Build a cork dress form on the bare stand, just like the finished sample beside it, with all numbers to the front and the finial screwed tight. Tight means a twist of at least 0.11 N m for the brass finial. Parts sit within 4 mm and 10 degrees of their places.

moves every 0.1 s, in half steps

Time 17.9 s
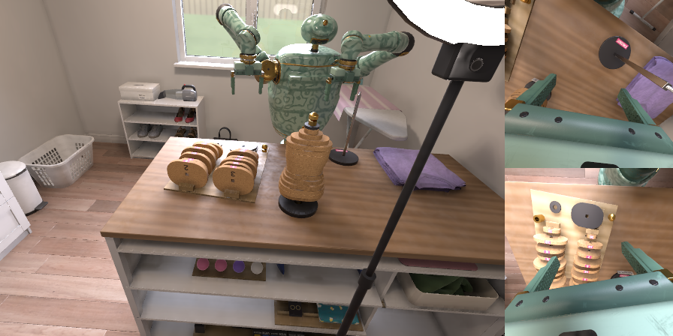C532 R496583536500600499598500520110e468511602 L595582522500600500598500521110e660527555

hold
B498499502
B494495507
B489490515
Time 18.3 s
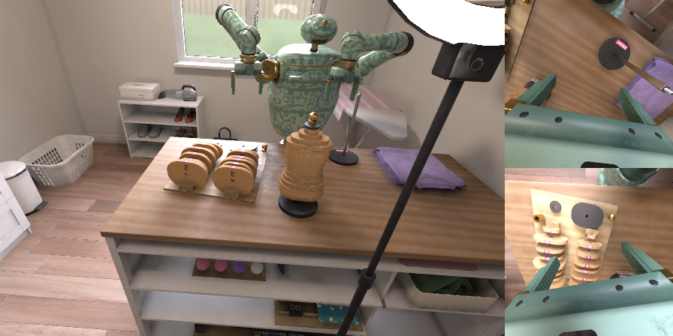C532 R496583536500600500598500522110e468511602 L595582524500600501598500522110e659527556

L497498503 B483486523
B478482529
B473477535
R498498504 B470474540
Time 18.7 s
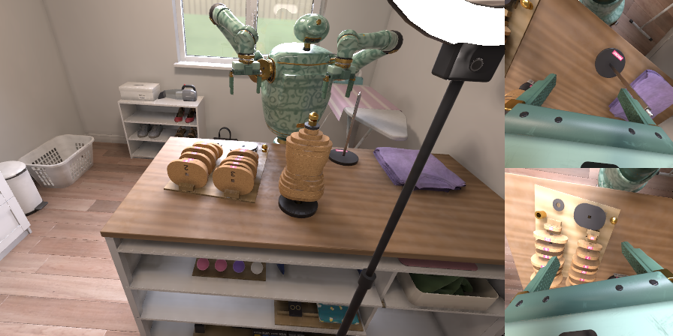C532 R494583537500600500595500530110e460511600 L594582534500600501595500531110e655527571

B467471545
B464469548
B463468549
B463468549
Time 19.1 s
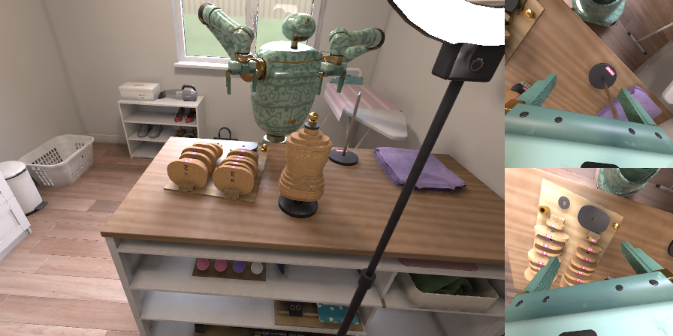C532 R490583539500600499590500544110e449511596 L590582550500600500590500544110e646527594

B463468549
R500500500 B465469547
B468471544
B471475539
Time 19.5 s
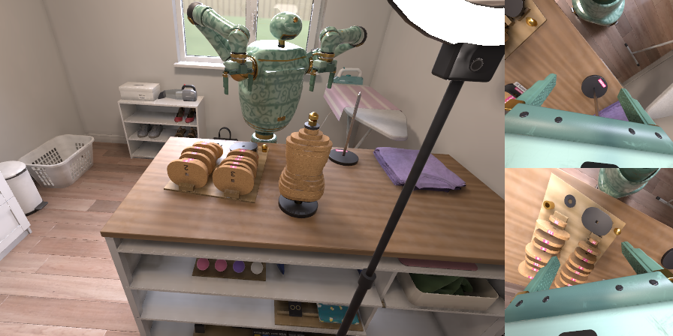C532 R486583539500600499583500555110e438511590 L583582564500600500583500556110e633527616

B474478534
B479482527
B484487520
B490492513
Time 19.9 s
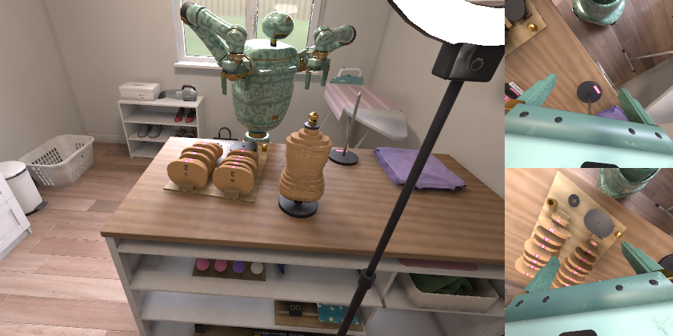C532 R484583540500600499579500561110e431511586 L579582571500600500579500562110e624527628

hold
hold
L502500501
hold
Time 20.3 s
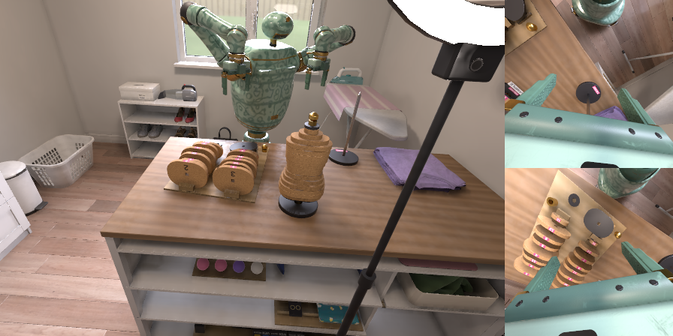C532 R485583539500600500579500562110e431511586 L579582572500600500578500562110e623527629

hold
hold
hold
R500498500 L500498500
R499488502e499490502 L499488502e492480507
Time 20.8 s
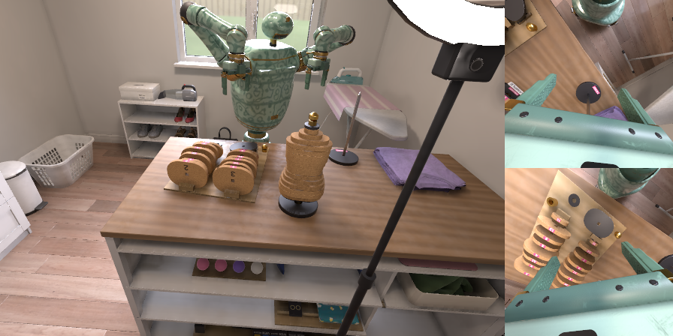C532 R484583539500600500579500562110e431511586 L579582572500600500578500562110e623527629

R498472504e497472503 L498470504e484456515
R496456505498500499500e495458502 L498452505498500499500e479442517
R497448503e496452500 L497446503e480440515
R500448500e499452497 L500450500e482446511
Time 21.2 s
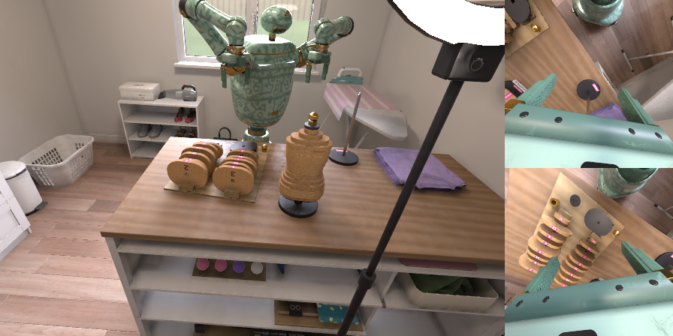C532 R484574540501600499579500562110e430503587 L579573572500600500578500562110e619516633

R503456499e501454494 L501458498e486454507
R503470499502500501500e497458488 L501470498e492462503
L503488499502500501500e496480500
R500498500
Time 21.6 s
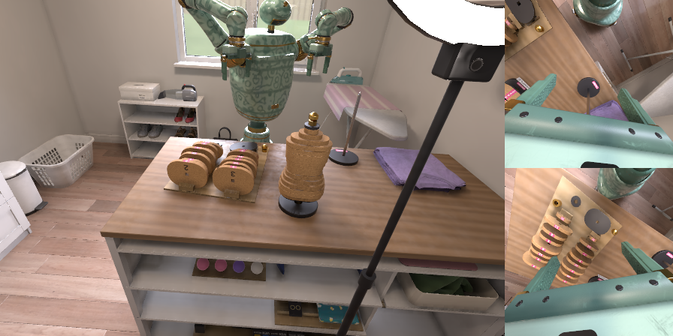C532 R484568540500600500579500562110e430495584 L579567572500600500578500562110e617508633

R501500498
L500498500
hold
hold
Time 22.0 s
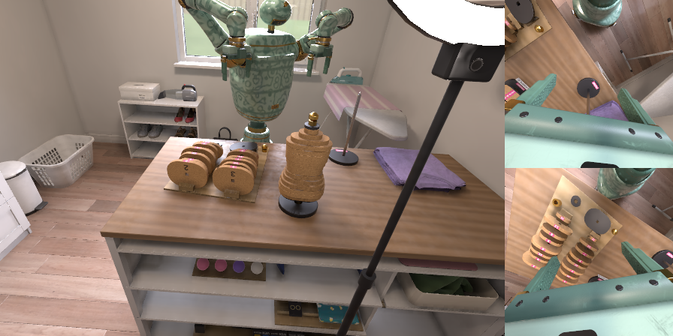C532 R484568540500600500579500562110e430495584 L579567572500600501578500562110e617509633

R502500501500498500500
R506502501501494498500
R513504500501488498500
R518506499503480497500e492518470
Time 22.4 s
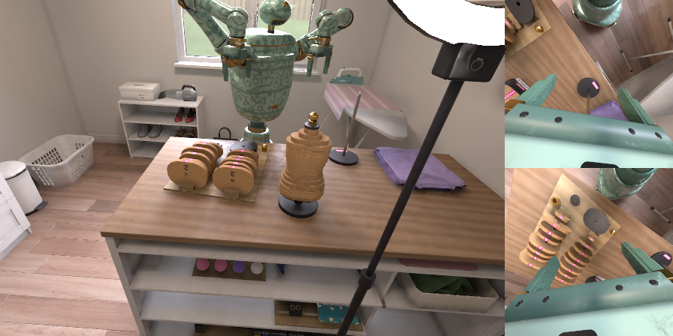C532 R486569539501600500576499565110e430496583 L579567572500600501578500562110e617509633

R524508500505474494500e489526457
R529510498506468492500e488532450
R536510499505464489500e488540444
R540510499506460487500e486550439
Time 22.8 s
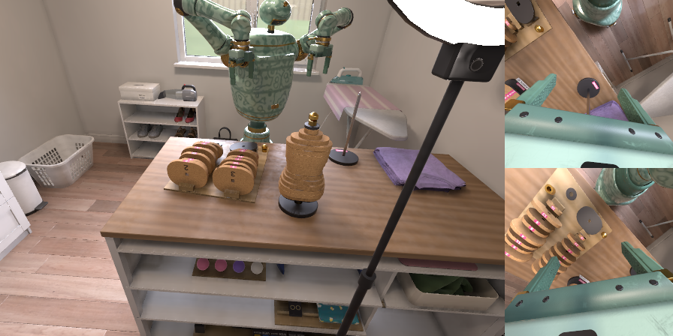C532 R491570539505600504562494578110e427503572 L579567572500600501578500562110e617509633

R542510499506456483500e485560436
R545512498506454478500e483572435
R545510498505454474500e483584435
R542508495503456470500e484596440
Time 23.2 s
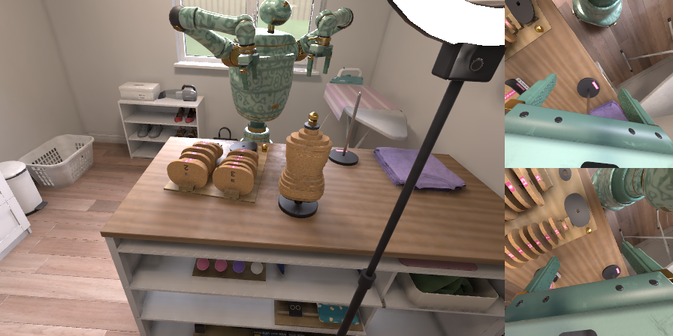C532 R502573539517598513527482595110e425517559 L579567572500600501578500562110e617509633

R537506491500458467500e485608447
R532506488500460462500e483616459
R524504482499466460500e485624471
R511506476495472458500e484632486
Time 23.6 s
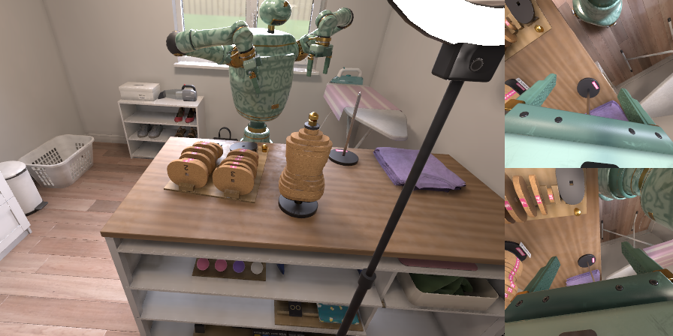C532 R508575536538590521493480598110e422541549 L579567572500600501578500562110e617509633

R498510471493480457500e483636503
R485514467491486456500e486636520
R467524461491494461500e487634538
R450532460491502463500e490628555
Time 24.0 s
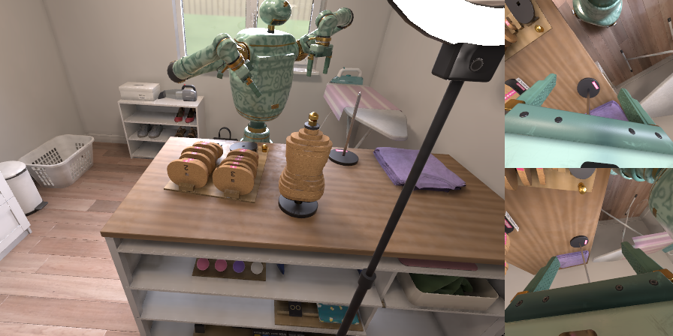C532 R505578529561576522478490597110e419570553 L579567572500600501578500562110e617509633

R436542462491510467500e493618569
R423552467490516473500e495606583
R410564476489520480500e499596594
R398570486491524485500e502582602
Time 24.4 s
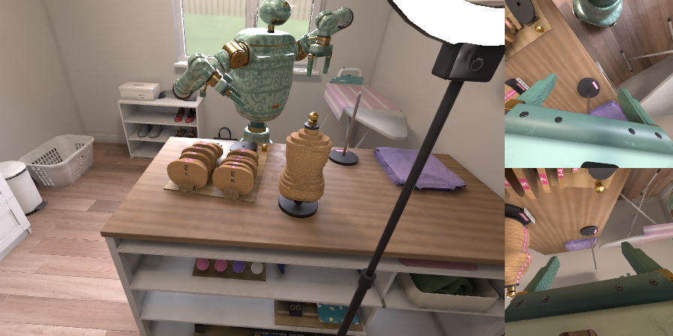C532 R489589521578562509487501599110e418594570 L579567571500600501578500562110e617508633

R390576500493528490500e504568607
R388578515494528495500e507554609
R388578528496528500500
R391574540498528504500
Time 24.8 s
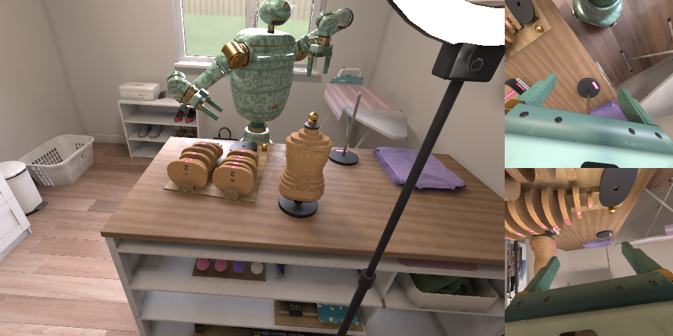C532 R464606524581557490509506599110e419607594 L579567572500600501578500562110e617509633

R396568549501526507500
R404562557502524510500
R416552558502520510500
R429542558503518508500
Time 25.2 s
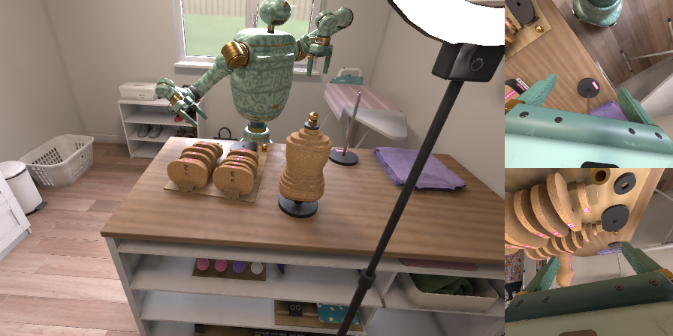C532 R443620536575562475526506596110e422609614 L579567572500600501578500562110e617509633

R441534552503514508500
R453526545503512508500e514500542
R467518533502508505500e512500527
R482510520503504503500e506500516
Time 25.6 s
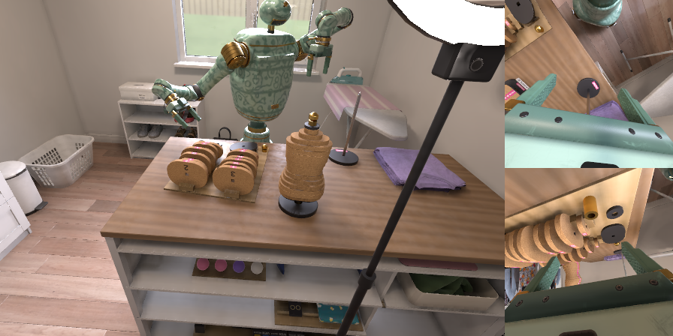C532 R432626546569566470535506593110e425609624 L579567572500600501578500562110e617509633

R491504509
R499500502
hold
hold
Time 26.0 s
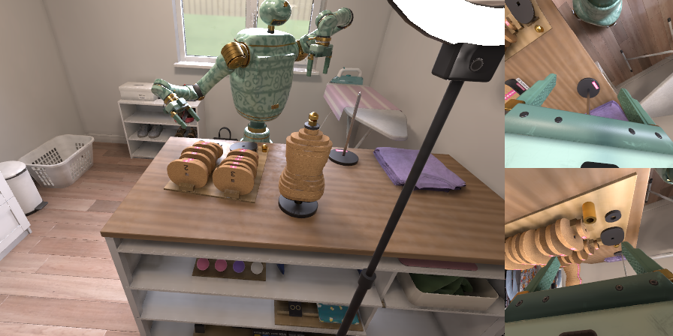C532 R431626547568567470535506593110e425609625 L579567572500600501578500562110e617509633

R501516507503502499460 L517492488493490501500
R501534512507504499460 L532486473487480505500
R506550507508504497460 L544482465483472508500
R510556498505504498480 L548482463483470508495
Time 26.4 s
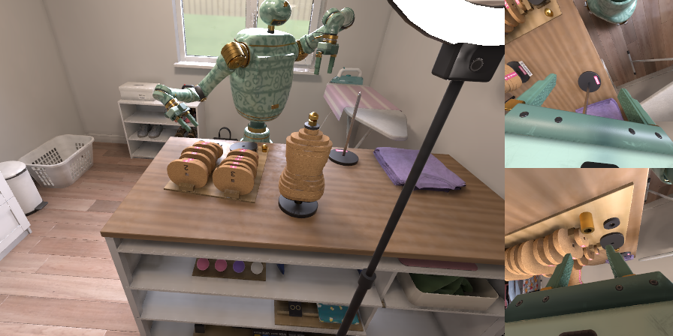C532 R432634548569567471538501593050e428611626 L587564566497600491567509573110e619509636

R518548490 L549480461481468507500
R522534490e530526487 L549480461479468508493
R516518494e520518489 L550478459479470508500
L551480460481470507495
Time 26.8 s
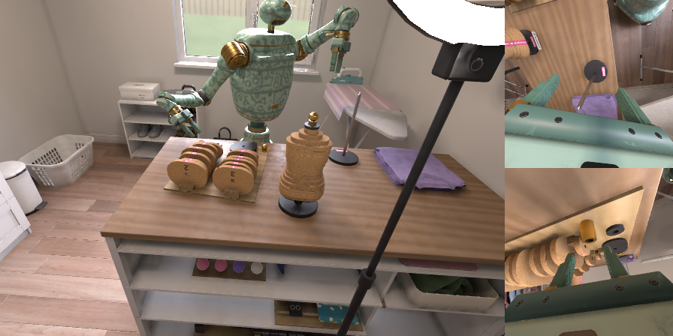C532 R436641547569567471538501592050e434617623 L597560557495597476548523584096e623510639

L549480461481468507500
L551478460481468509494
R500498500501500498500 L551478462481470509500
L552478462480470506493
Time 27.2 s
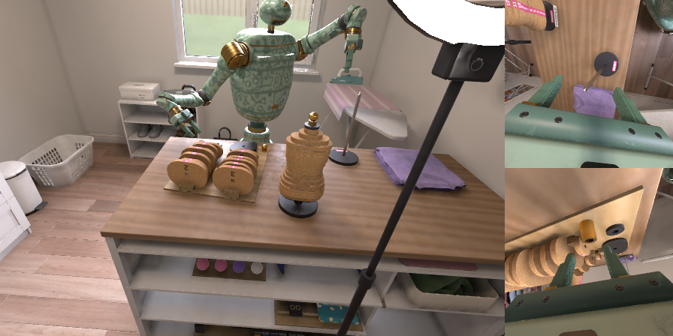C532 R436641546569567471538500592050e434617623 L608556549496593463526537589083e625512640

L551478460480468506500
L551478460481468507491
L551478462481468507500
L552478462480470506490
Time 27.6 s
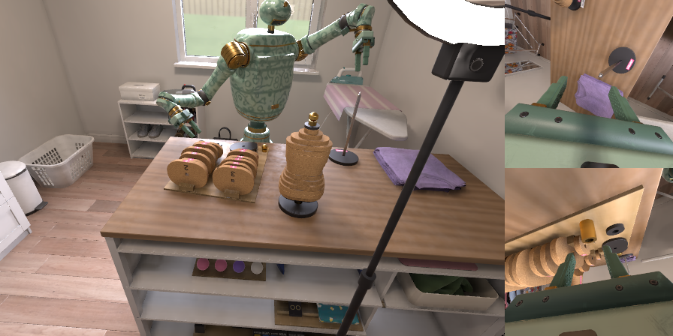C532 R435641546569567471538500592050e434617623 L620551541503587450503550587064e626513640

L552478462480470506500
L552478462481468509489
L551478460481468509500
L552478462480468506487e489498486
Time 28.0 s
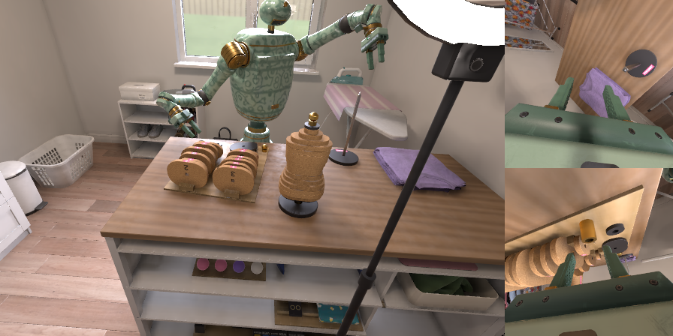C532 R435641546569567471538500592050e434617623 L631547532510579440481561577041e625514638

L552476462480468506500e487498485
L552474464480470506490e487502481
L548478467482472505500
L542484471485476504500
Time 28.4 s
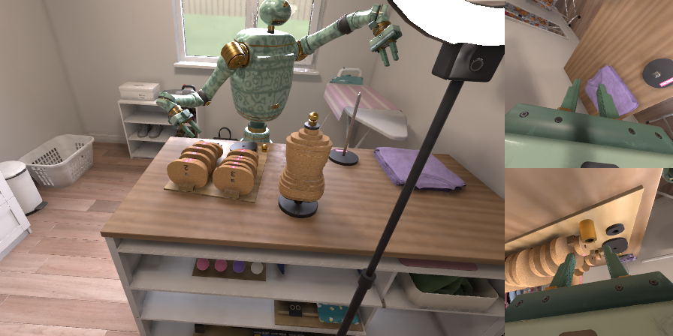C532 R436641546569567471538500592050e434617623 L642542525521572433462569562030e622515634

L524488482490486502500
L507494494
hold
hold
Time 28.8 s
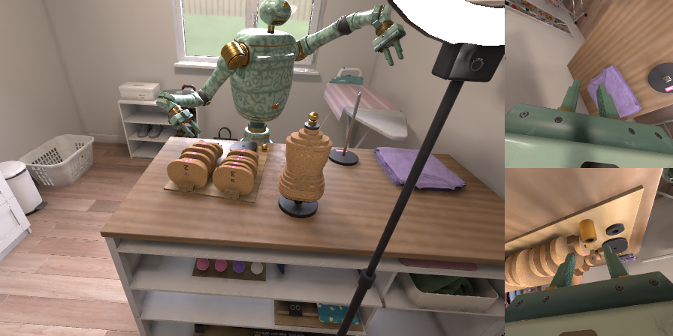C532 R435641546569567471538500592050e434617623 L644541524523570432460570558030e621516632

R506518501
R512536499 L500500500
R520548496
R526550492499500502497
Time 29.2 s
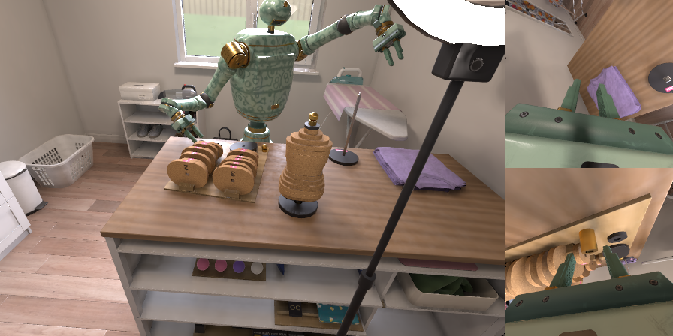C532 R439649546569566472538500592050e438620622 L644541524523570432460570558030e622516632

R528544491e547528484
R527530490
R519516493
hold
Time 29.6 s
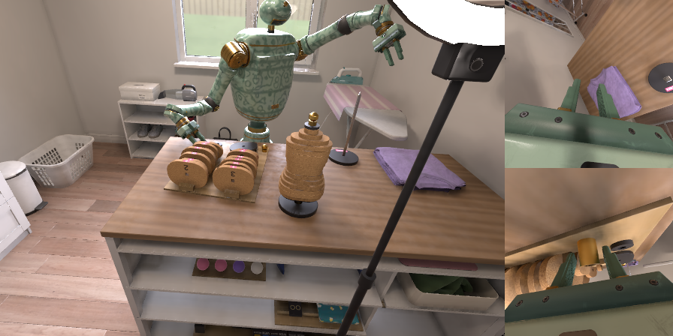C532 R443654544569567471538500593047e445624620 L644541524523570432460570559030e621515632

R500500500
hold
R499500502500502500475
hold
hold
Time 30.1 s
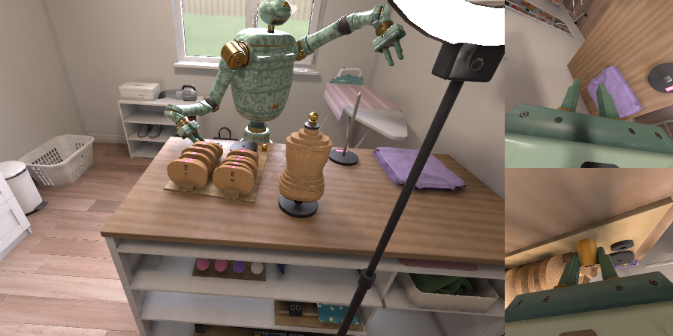C532 R443654544568567471539500592030e446624620 L644541524523570432460570559030e622515632

hold
R500486500
R500462500
R509436495500496500490
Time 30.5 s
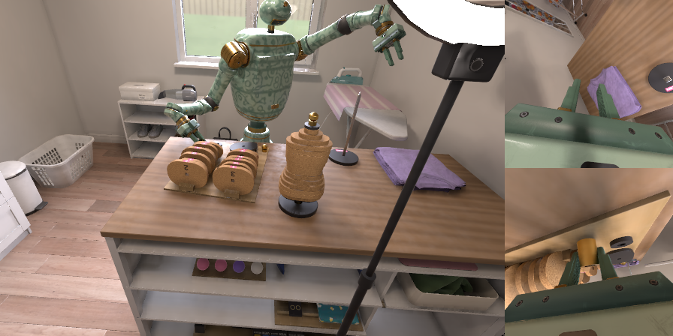C532 R443651544568567471539500592030e444623621 L644541524523570432460570559030e622515632

R526418486501492498500e453476498
R548410478501488498500e454478485
R564412476500486500500e458480476
R576420478498486499500
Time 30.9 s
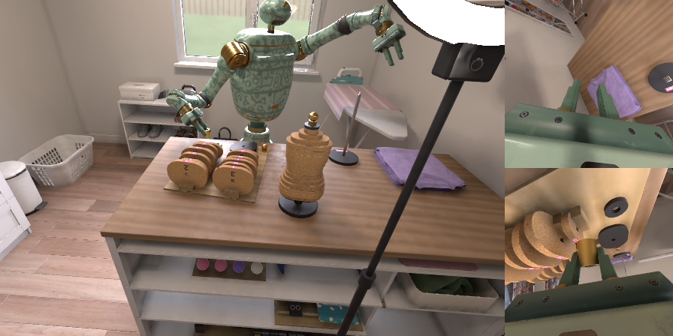C532 R452633540570568476532500595030e434618618 L644541524523570432460570559030e622515632

R586428480499488497500
R593436483501488498500
R599444486501488498500e487498448
R601448487499488497500e495504438
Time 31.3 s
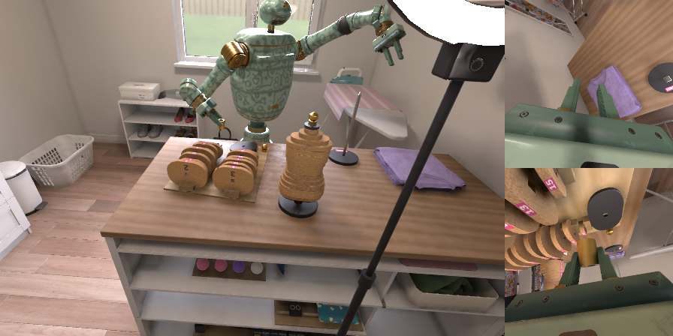C532 R472620536572568483524500597030e429616609 L644541524523570432460570559030e622515632

R602450488499490497500e498502428
R603452486498490499500e498496418
R602450485498490499500e502492409
R601450487498490499500e506486400
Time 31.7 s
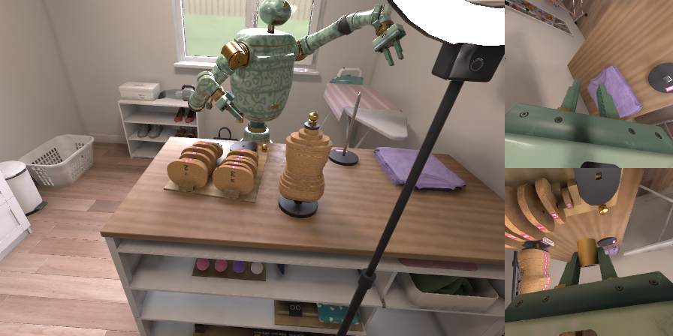C532 R494610533573567488516500599030e429615592 L644541524523570432460570558030e621515632

R601450487499490497500e513480394
R601450487499490497500e522474389
R603450486501490498500e530466386
R602450485499490497500e540460389
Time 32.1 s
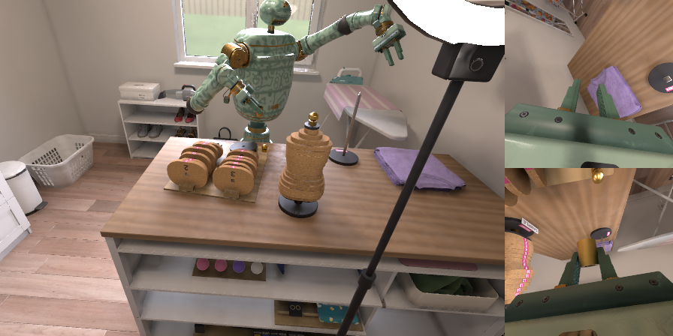C532 R516600530574567495508499600030e433609568 L644541524523570432460570559030e621516632

R602448485498490499500e554458393
R602448485498490499500e567460401
R602448485499490497500e580462411
R602448485499490497500e592468423
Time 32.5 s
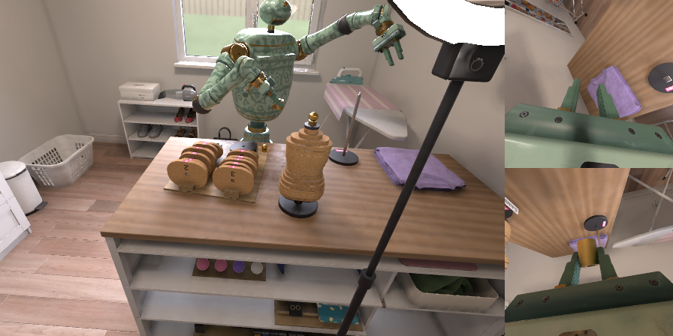C532 R538590528574568500500500600030e446600547 L644541524523570432460570559030e621515632

R602448483499490497500e602470435
R602448483499490497500e609470444
R602448485499490497500e612468457
R603446486499490497500e612464468
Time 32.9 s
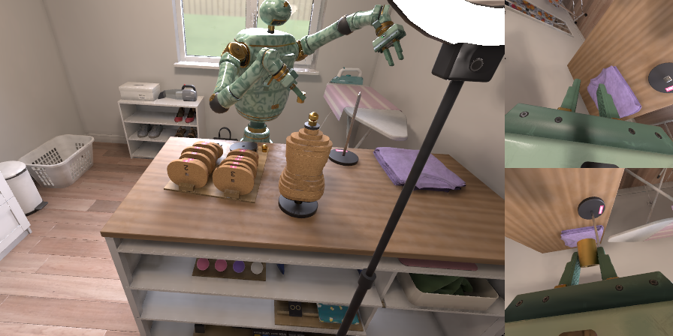C532 R560581525574567507492499600030e469593535 L644542524523570432460570559030e621516632

R604446488499490497500e614460477
R604450493498490499500
R606454498496490498500
R609456506497490497500
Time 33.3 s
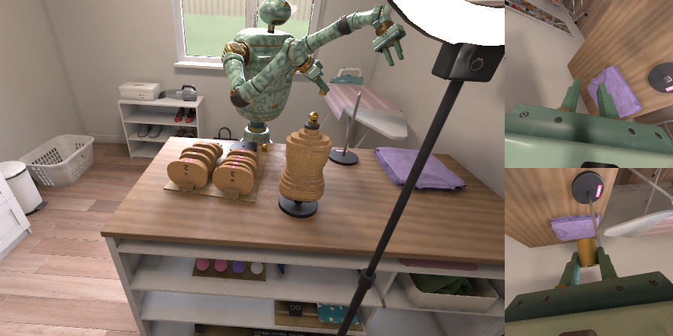C532 R582571523573568513483499599030e492584532 L644542524523570432460570559030e621515632

R608460514499490497500
R608466523499490497500e606458524
R608472532499490497500
R607478540498492499500
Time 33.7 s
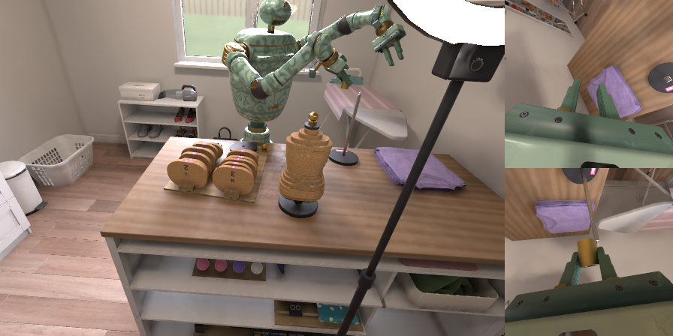C532 R605565528572567519475499597030e514575536 L644542524523570432460570559030e621516632

R602482547498492499500
R586494544499492497500
R561512535499494497500
R535518520
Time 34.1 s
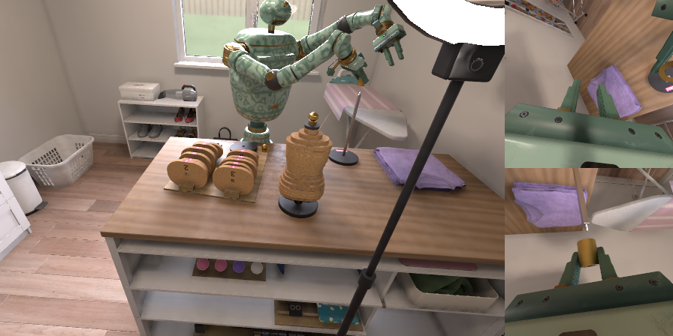C532 R623565537570567523470499595030e527568544 L645541524523570432460570558030e621515632

R516510509
hold
hold
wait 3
R497496503
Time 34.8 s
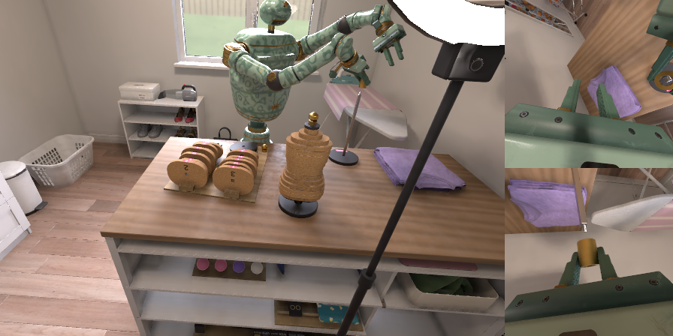C532 R625567538571567522470500595030e528569545 L644542524523570432460570559030e621516632

hold
hold
hold
R499510502
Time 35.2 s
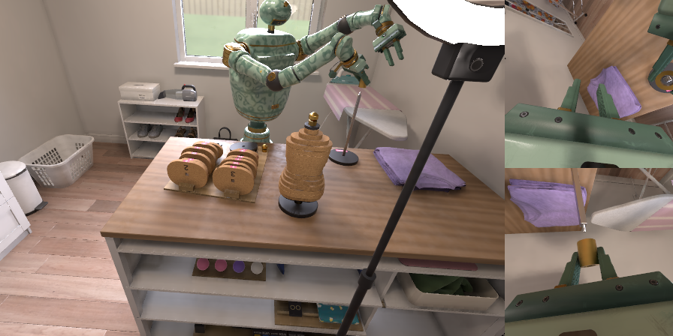C532 R625567538571567522470500595030e528569545 L645541524523570432460570559030e622516632

R499522502
R497528501
R497526501
R497522501
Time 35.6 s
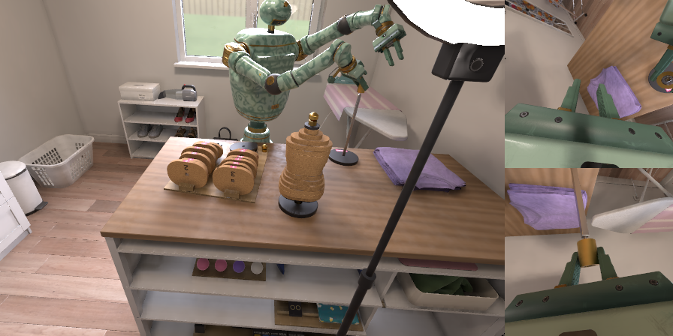C532 R624573538571567522470500595030e527573545 L644542524523570432460570559030e622516632

R497518501
R499516502
R499516502
hold
